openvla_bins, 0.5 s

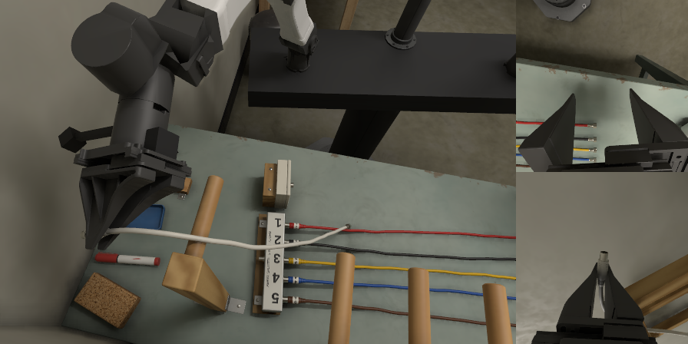R -177 74 350, -6 97 -25, 53 25 81, 11. L 697 11 696, -2 42 91, 100 -4 4, 75. Camera 702, 1 -45 -89

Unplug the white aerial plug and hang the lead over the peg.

102 156 192 122 195 102 3 128 128 128 128 128 128 255
